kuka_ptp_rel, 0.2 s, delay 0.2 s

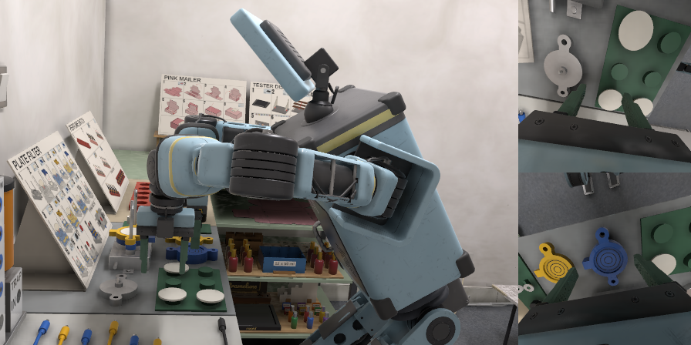R joints 123 21 -92 114 -89 89 -87, 409 -36 57, 0 -1 -100, -1 100 -1, 101. L joints 139 41 -110 112 -81 77 -22, 478 183 64, 0 0 -100, -100 0 0, 65. Torso joints 334. Base. Camera 467 1207 484, -16 -97 -20, -99 14 9

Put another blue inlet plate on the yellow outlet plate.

R: PTP_REL {A1 0.04, A2 -0.10, A3 0.01, A4 0.02, A5 0.01, A6 0.04, A7 0.12}
L: PTP_REL {A1 -0.04, A2 1.04, A3 -0.20, A4 0.88, A5 -0.46, A6 -0.04, A7 -0.08}
